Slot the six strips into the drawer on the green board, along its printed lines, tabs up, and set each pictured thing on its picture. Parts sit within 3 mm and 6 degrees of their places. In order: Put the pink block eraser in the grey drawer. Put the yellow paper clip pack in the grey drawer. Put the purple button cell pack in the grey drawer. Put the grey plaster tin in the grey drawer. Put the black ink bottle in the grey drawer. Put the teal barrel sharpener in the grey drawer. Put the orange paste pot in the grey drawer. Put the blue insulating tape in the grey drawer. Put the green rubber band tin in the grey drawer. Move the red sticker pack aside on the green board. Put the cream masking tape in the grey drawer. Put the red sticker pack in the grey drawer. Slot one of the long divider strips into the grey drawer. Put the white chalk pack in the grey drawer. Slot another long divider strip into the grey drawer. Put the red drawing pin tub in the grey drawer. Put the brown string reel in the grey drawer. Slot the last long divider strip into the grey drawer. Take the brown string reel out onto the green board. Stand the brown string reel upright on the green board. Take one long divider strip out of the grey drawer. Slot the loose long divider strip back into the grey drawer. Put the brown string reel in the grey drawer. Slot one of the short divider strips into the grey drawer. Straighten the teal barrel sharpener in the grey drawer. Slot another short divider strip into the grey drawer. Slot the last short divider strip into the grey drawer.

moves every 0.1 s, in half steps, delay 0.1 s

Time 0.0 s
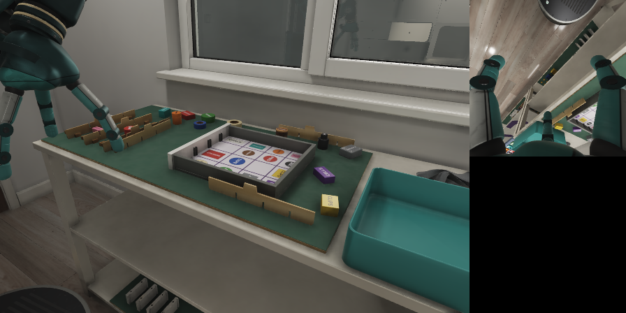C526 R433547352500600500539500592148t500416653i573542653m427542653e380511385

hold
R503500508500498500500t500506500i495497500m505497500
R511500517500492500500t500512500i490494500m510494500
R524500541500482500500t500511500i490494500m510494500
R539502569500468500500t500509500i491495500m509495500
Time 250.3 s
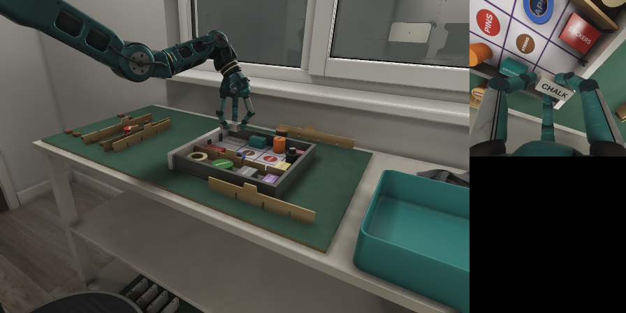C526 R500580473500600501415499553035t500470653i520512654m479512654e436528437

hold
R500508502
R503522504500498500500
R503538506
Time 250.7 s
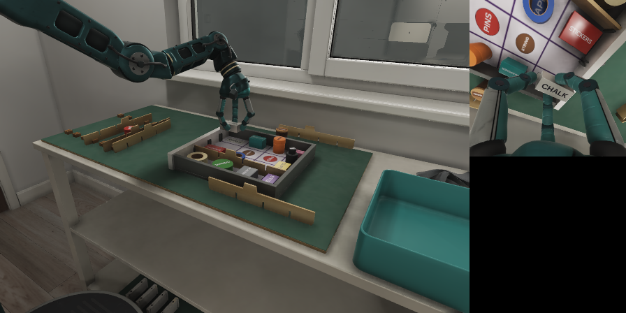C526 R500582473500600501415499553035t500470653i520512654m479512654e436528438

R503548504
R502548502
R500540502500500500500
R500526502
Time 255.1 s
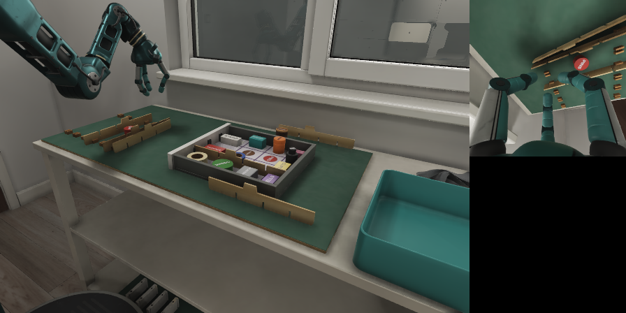C526 R419560507504599512401506485041t500471653i525514652m475514653e393543446

R428492503502482500500
R456498501500490500500
R482500499500496502500
hold
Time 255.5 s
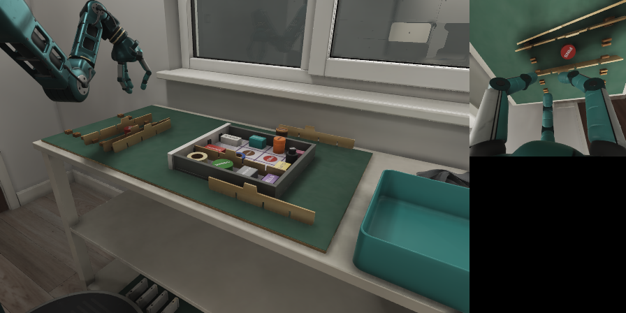C526 R411559507503599513402506479041t500471653i525514652m475514653e388545445

hold
hold
hold
B497500494
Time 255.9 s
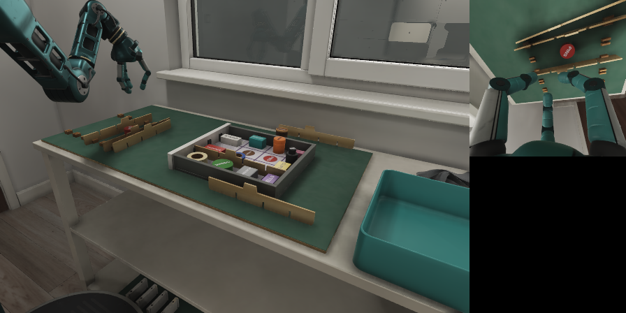C526 R411559507503599513402505479041t500471653i525514652m475514653e388545445

B491500484
B484500471
B478501459
R499496496 B472501448
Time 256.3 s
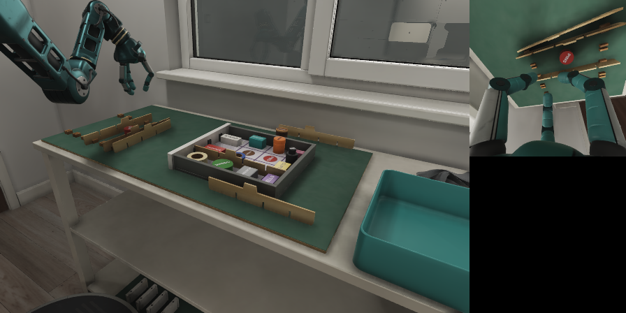C526 R417559500503599513401505486041t500471653i525514652m475514653e390545439

R502498498 B467502439
B463502432
B459503425
R500500498 B456503421
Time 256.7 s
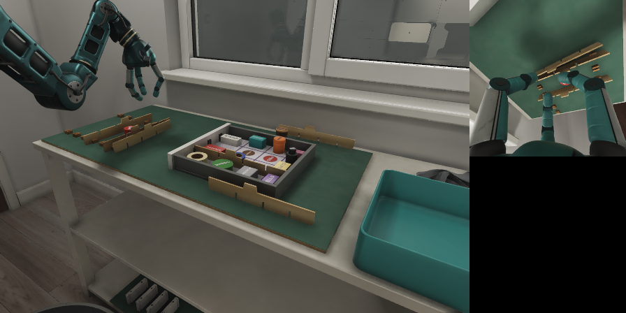C526 R434559474506599512400505507041t500471653i525514652m475514653e394545423

B454503418
B454504417
B455504417
B456503420
